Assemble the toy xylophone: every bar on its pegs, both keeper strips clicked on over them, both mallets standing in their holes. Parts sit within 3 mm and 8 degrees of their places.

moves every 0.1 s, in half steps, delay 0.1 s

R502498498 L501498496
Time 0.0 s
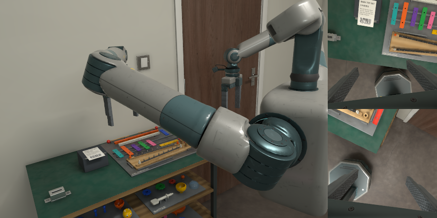C518 R579603547500600500564500577128e658504539 L454590502500600500564500577128e461527416

B502499496
B506495487
R500498498 B512489474
B518483461
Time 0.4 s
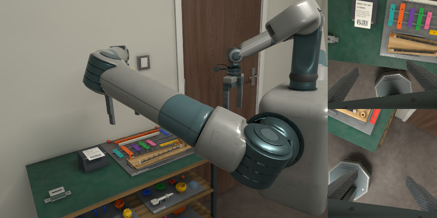C518 R582602549500600500566500575128e660504540 L456590507500600500566500575128e461527420

B523479449
B527475440
B530471433
B531469428
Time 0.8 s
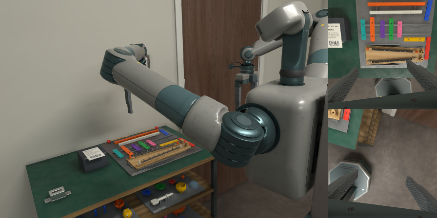C518 R605603565500600500578500563128e678504542 L474591544500600500577500563128e464527453

R504498497 B532469426
B532469426
B531469429
B529472434
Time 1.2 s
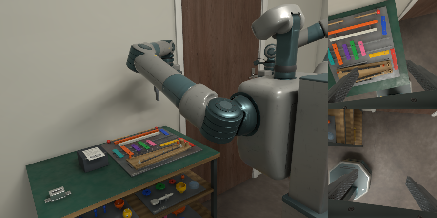C518 R640603579500600500590500544128e706504540 L508591588500600500590500544128e477527501

B526476441
B521480451
B516484463
B511490475
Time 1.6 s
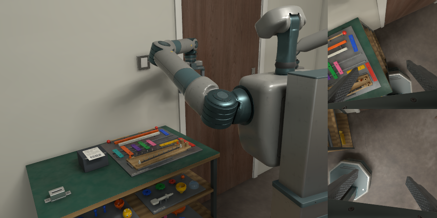C518 R668603585499600500596501529128e728504535 L539591615500600499596501529128e496527537

B505496488
hold
hold
hold
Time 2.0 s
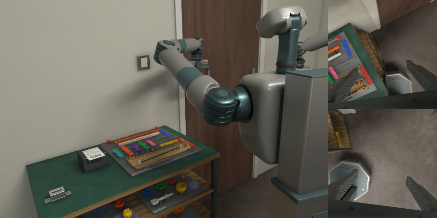C518 R673602585500600500597500526128e734504532 L545590619500600500597500526128e501527546

hold
hold
hold
L497498496
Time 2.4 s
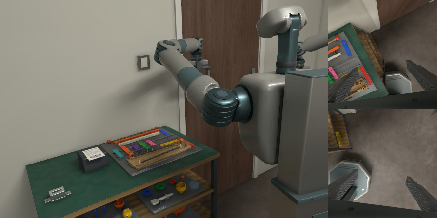C518 R674603585500600500597500526128e734504532 L545591620500600500597500526128e502527546

hold
hold
hold
hold
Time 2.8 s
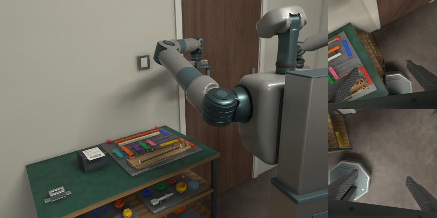C518 R673602585500600500597500526128e734504533 L545590619500600500597500526128e502527546

L486502490500498500460
L470508479500498500460
L444518464500496500460
L423526452500494500460
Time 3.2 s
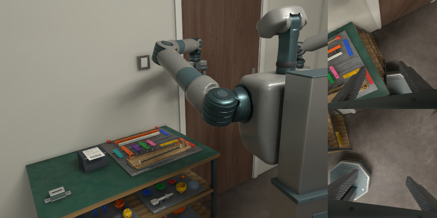C518 R674603585500600500597500526128e734504533 L542592618500600500596500527088e500527545

L405532441500492500460
L398536436500492500482e406514443
L396536434500490498500e406516437
L396536434500490498500e412518435
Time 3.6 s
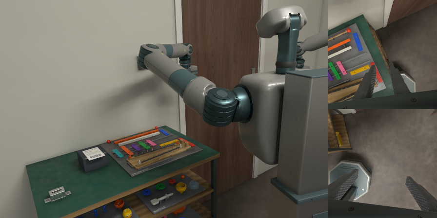C518 R673602585500600500597500526128e734504533 L526598608500600500595500531034e484529536

L396536434500490500500
L396538434500492500500
L396538434498492500500
L396538434498492500500
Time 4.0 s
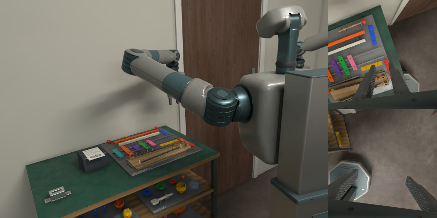C518 R673603585500600500597500526128e734504533 L508605596500600501593500537034e468532523

L396538434498492500500e437526427
L396538434500492500500e441526424
L396536436500490500500e444530423
L396536436500490500500e448534422
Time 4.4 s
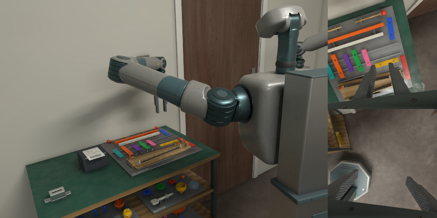C518 R673602585500600500597500526128e734504533 L489612585500600500591500541034e455537509

L396538434498490500500e455532425
L396538434500492500500
L396536436500492500500
L398536436500492500500
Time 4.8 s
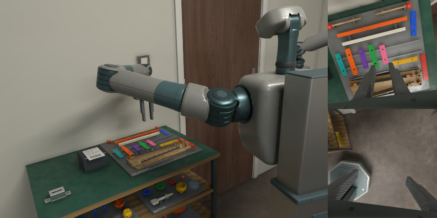C518 R673603585500600500597500526128e734504533 L470619574501600500589499546034e447543494

L398536436498490502500
L400538436498490502500e477528431
L407548442500492502500
L421556450500494500500
